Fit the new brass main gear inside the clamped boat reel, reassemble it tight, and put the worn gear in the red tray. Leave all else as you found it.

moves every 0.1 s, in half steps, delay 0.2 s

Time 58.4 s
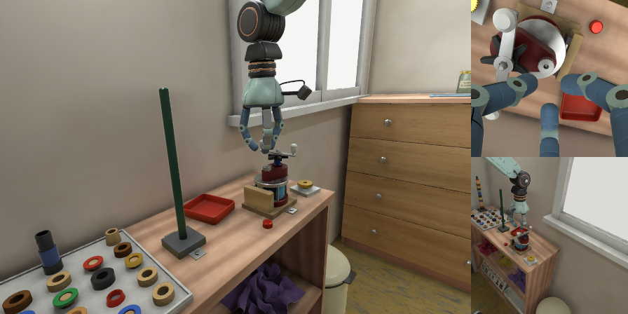C516 R515531385500600500419500441025t500479647i517510647m482510646e567424330

R501510534500486500500
R498524514
R501530504501498502500
R500522500
hold
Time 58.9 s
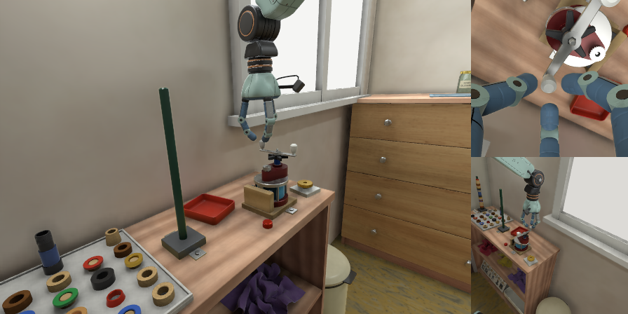C516 R516530398500600500433500426026t500479647i518511647m482510647e565429337

hold
hold
Rt500506500i496497500m504497500
hold
Rt500506500i495497500m504497500
Rt500506500i495497500m505498500
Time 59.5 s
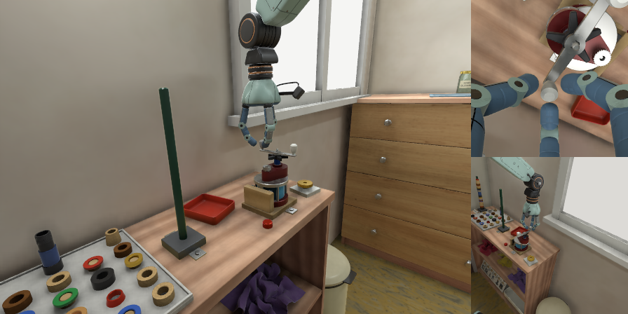C516 R516533398500600500433500426022t500482647i517510647m483509647e565430338

Rt500506500i495498500m505498500
Rt500501500i499500500m505498500
Rt500504498i495497497m504497498
Rt500509495i488492493m511493493
Rt500512494i485491491m513492491
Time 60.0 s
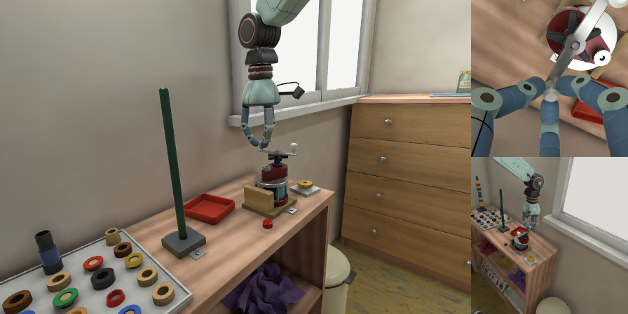C516 R516532398500600501433500426013t500487648i514508648m488507648e565430338

Rm512493492
Ri486492492
hold
R501498502500502500500
R501496502500504500500
R501492502500504500500
